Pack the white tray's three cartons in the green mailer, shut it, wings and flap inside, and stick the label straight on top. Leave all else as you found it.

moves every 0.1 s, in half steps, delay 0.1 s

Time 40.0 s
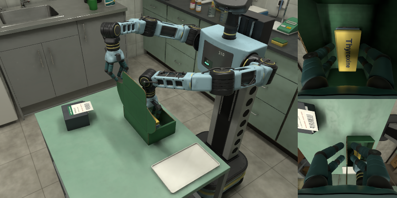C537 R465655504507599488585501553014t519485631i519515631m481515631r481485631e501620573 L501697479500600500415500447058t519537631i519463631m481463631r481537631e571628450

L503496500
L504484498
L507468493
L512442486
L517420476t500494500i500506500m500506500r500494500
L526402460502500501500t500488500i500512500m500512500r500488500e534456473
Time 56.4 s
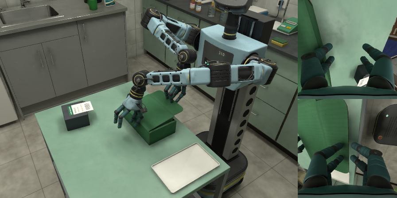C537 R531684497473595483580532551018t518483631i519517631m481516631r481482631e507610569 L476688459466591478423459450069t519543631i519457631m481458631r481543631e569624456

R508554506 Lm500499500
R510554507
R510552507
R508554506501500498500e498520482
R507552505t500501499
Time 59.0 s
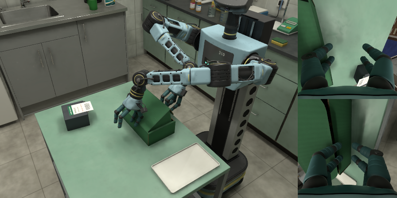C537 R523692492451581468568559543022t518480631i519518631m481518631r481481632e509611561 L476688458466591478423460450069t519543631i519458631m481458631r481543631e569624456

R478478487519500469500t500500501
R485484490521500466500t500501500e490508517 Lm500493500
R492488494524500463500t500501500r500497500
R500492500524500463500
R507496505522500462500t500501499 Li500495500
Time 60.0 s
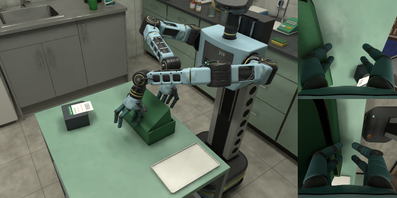C537 R524690493497600498584504554020t518482631i519518631m481518631r481480631e504618566 L476687458466591478423460450070t519543631i519456631m481457631r481543631e569624456

Lm500494500
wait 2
R500500500501500498500
Rr500499500 L503502502
L508490506501500498500
L516478512505498493500
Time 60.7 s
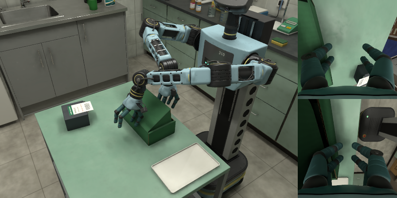C537 R525691493502600501584497554020t518482631i519518631m481518631r481482631e504621565 L476687459466592478423460450070t519543631i519456631m481457631r481543631e569624456

Rr500499500 L534468521512498484500i500497500m500494499e499484504
L548468532517498473500m500495499e500488507
L558474539520500468500e498492506
L558478539521500466500e498498506
L553484535519500469500e497502505
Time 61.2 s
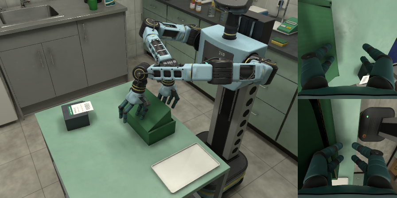C537 R525691493502600501584497554020t518482631i519518631m481518631r481482631e504621565 L483682463479597486420475446071t519543631i519456631m481458631r481543631e570621456

L548488532517500473500i500500499m500491500e498504503
R498498503 L545492530512500479500i500501500m500489500e501500498
R498498506500498500500 L542494527509500484500e506496495
R503498510r500496500e499496504 L535502523505502489500m500484500
R509498511t500496501r500494501e499496504 L527512517i500493499m500479499
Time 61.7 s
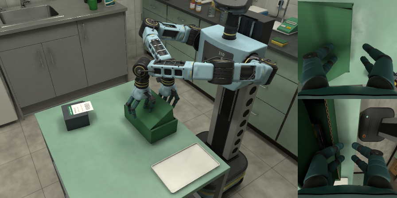C537 R525691494502600501584497555017t518485630i519518631m481518631r481486630e503621565 L493679470495600497417494444064t519543631i519462631m481467630r481543631e571620455

R518498513501500498500r500492501e500492507 L518522513i500490499m500475499
R522498518t500494501r500491502 L516528512i500489499m500472499
R515496528t501493501r500490502 L519530511498500499500i500488499m500470498
R503490541498500499500r500491502 L519538511495500504500i500488499m500470498
R478480563495500504500t500497501r500492501 L517542510494502505500i500489499m500469498
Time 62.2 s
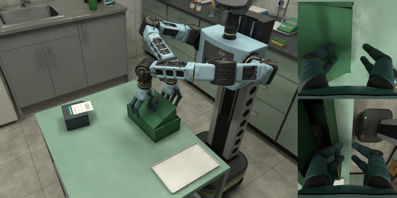C537 R529692498502600502583497555020t519482631i519518631m481518631r481483631e503619567 L496682472497600499417497444066t519543631i519460631m481466630r481543631e572620453

R453468584493500510500 L513544509491502506500i500488499m500467498
R427458600488502516500e494480636 L510542507m500465497
R409456607486502520500t500499500e505486656 L507530505i500487499m500463497
R398462599483504527500t500502500r500502500 L503496502496502499500i500489500m500487498
R384468577482506536500t500503499r500505499 L508470499498502499500m500514503
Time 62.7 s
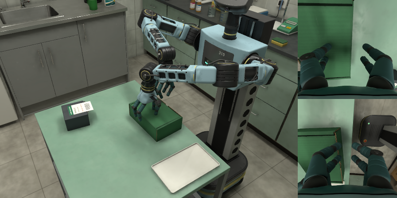C537 R518686516494600494583508555023t519479632i519518631m481518631r481476632e501616591 L498688473493600496418492444072t519543631i519454630m481437628r481543631e573621450

R371482534480508542500 L513448475502502497500i500500501m500522504
R364496492478508548500 L515440444505500493500i500507501m500519503e516482487
R361506461477510550500r500502500e495510494 L517448414506500492500i500508501m500511501e521488478
R360510445476510551500e488510472 L519464403506500492500i500506500e520496475
R362512439474510550500e484514460 L518476415505500493500i500504500
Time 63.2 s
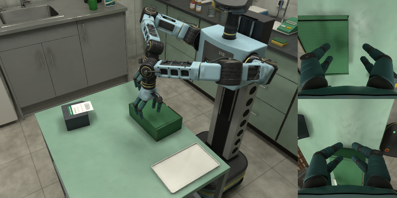C537 R489683521464591480578541547020t519482631i519518631m481518631r481481631e503620607 L500678466496600498417496444073t519543631i519453631m481454632r481543631e576617448

R364514440474510550500 L515484437
R364514440474510550500 L510490465
R365516441473510552500 L506496485500500497500
R376522444475510549500
R390526451476508544500 L502500501
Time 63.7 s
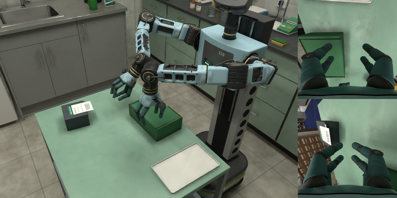C537 R457686507433568469560574530020t519482631i519518631m481518631r481482631e499625597 L503675453500600500417500444070t519543631i519457631m481456632r481543631e579618444

R415526462480506535500
R438522473486504527500
R466514486490502517500
hold
hold
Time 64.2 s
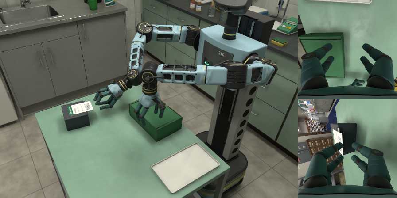C537 R439691499418546465542589517020t519482631i519518631m481518631r481482631e497635587 L502675453500600500417500444070t519543631i519457631m481456632r481543631e579618444

hold
hold
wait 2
R500498500
R499496502
hold
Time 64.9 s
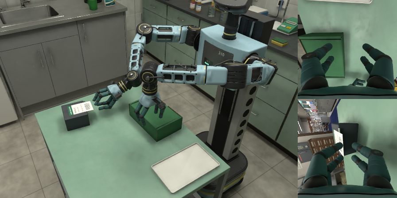C537 R438691498417544465541590516020t519482631i519518631m481518631r481482631e497635587 L503675453500600500417500444070t519543631i519457631m481456632r481543631e579618444

hold
hold
R493498495m500499500r500501500e500496486
R483498493t500503499i500495499m500494498r500506498
R474498489t500502500i500498500m500498500r500502500
R469498488t500503500i500496499m500496499r500505499
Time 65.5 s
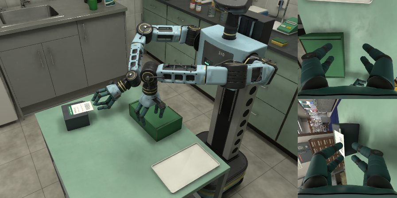C537 R436691498417544465540590516018t519483631i519517630m481517631r481483631e497635585 L503675453500600500417500444070t519543631i519457631m481456632r481543631e579618444

R469498488t500501501i500499501m500500501r500500501
R474496489t500502499i500496499m500495499r500505499
R485498494t500500501i500502501m500501501r500499501
Ri500501501
Rt500499501r500497501
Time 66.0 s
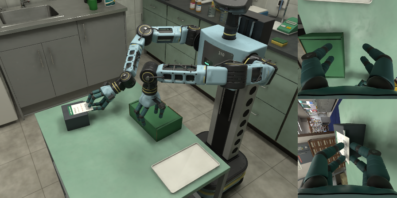C537 R430691495417544465541590516012t519486631i519514630m481513630r481488630e497636582 L502675453500600500417500444070t519543631i519457631m481456632r481543631e579618444

Rt500506499i500496500m500496500r500505500
Rt500506499i500495500m500495500r500505500
Rt500506500i500495500m500495500r500505500
Rt500504500i500495500m500495500r500505500
Rt500504500i500495500m500495500r500505500
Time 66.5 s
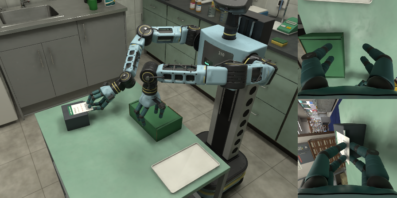C537 R430691495417544465541590516003t519491631i519511631m481510631r481491631e497636581 L502675453500600500417500444070t519543631i519457631m481456632r481543631e579618444

Rt500504500i500495500m500495500r500505500
Rt500502499i500497498m500497498r500503498
Rt500506497i500492496m500491495r500509495
Rt500509495i500486492m500485492r500515492
Rt500510495i500485492m500485492r500516492
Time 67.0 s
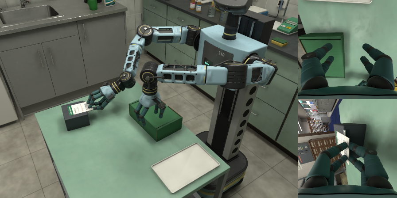C537 R429691495417544465540590516000t519493631i519507631m481507631r481493631e497636581 L502675453500600500417500444070t519543631i519457631m481456632r481543631e579618444

Ri500486493
hold
hold
R502488501
R500474500
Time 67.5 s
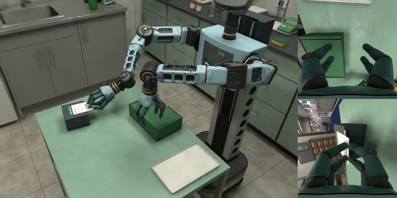C537 R429691495417543465540590516000t519494630i519507630m481507630r481494631e497636581 L503675453500600500417500444070t519543631i519457631m481456632r481543631e579618444

R500460500
R503452500
R509444504
R517440507 L504498501
R535438513500498500500
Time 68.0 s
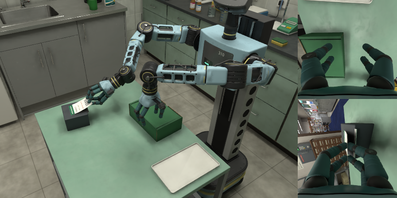C537 R430682495417544465540590516000t519494630i519506630m481506630r481494631e498632583 L503675453500600500417500444070t519543631i519457631m481456632r481543631e579618444

R560438516500494500500
R590446515500492500500e508462540
R613460507502492501500
R631478492502490501500
R639492481500490500500
